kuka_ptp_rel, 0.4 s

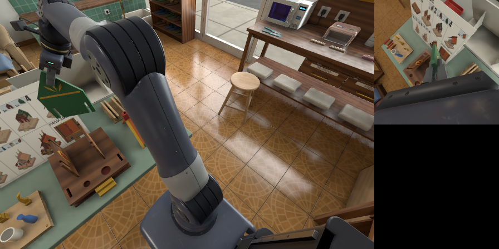R joints 1 32 56 31 76 -65, 629 108 343, 27 50 -82, 88 -48 0, 8. Torso joints 466. Base. Camera -5 101 684, 43 -43 -79, -70 -71 0

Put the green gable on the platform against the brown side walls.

PTP_REL {A1 -4.04, A2 1.96, A3 -4.17, A4 1.81, A5 8.25, A6 -8.82}
GRIP(0.0)
